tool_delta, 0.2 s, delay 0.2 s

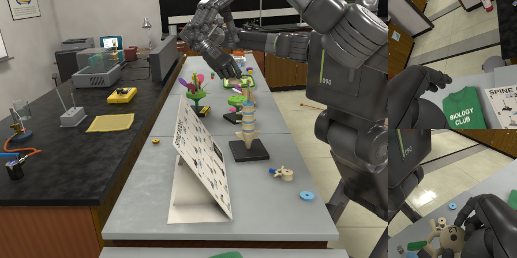R 129 299 1109, 45 87 21, 42 0 -91, 22, tips 17 21 107, 17 72 108, 6 45 63, -10 43 56, -22 42 51. L 43 116 780, 0 100 0, 91 0 42, 96, tips 15 12 123, 21 -106 124, 4 -106 125, -13 -107 122, -28 -104 102. Base. Camera 638, -3 40 91, 100 7 0

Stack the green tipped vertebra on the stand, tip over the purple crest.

R544483527500500500485t501509497i501491497m500500500r500500500l500500500 L500501500500500500500 B500500500
